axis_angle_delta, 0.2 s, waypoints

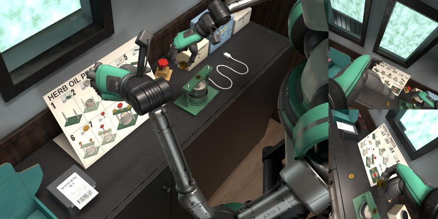R 394 -298 261, 0 1 -100, 98 19 0, 22, tips 15 29 124, 24 66 125, 7 67 125, -11 43 56, -22 41 51. L 495 65 544, 1 -84 -55, -100 -5 6, 96, tips 15 12 123, 21 -106 124, 4 -106 125, -13 -107 122, -28 -104 102. Base. Camera 275 698 1150, 12 -65 -75, -98 -19 0

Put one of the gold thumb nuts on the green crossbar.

right position: -0.6 -0.8 0.0; rotation: 0.00 0.00 1.00 9.1; gripper: 0.7; thumb: 0.1 1.3 -0.4; index: -0.1 -0.7 -0.2; middle: 0.0 -0.6 -0.2; ring: 0.0 0.0 0.0; little: 0.1 -0.1 0.1
left position: 0.0 0.0 0.0
